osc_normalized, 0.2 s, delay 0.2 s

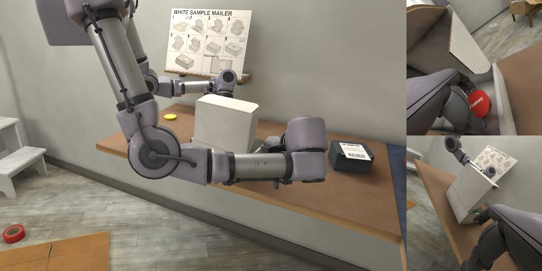R 448 -192 941, 2 21 -98, 9 97 21, 96, tips 15 -12 123, 26 106 124, 5 106 125, -11 40 66, -27 38 60. L 376 142 892, 0 0 -100, 32 95 0, 55, tips 15 -11 124, 24 -81 125, 5 -80 125, -12 -42 56, -28 -40 51. Base. Camera 142 -815 1350, 16 89 -42, 98 -17 2

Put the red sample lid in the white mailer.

[0.000, 0.000, 0.000, 0.000, 0.000, 0.000, -1.00, 0.000, 0.000, 0.000, 0.000, 0.000, 0.000, 0.000, 0.000, 0.000, 0.000, 0.000, 0.000, 0.000, 0.000, 0.000, -0.060, -0.052, -0.115, 0.000, 0.000, 0.000, 0.17, 0.000, 0.000, 0.000, 0.000, 0.000, 0.000, 0.000, 0.000, 0.000, 0.000, 0.000, 0.000, 0.000, 0.000, 0.000, 0.000, 0.000, 0.000]
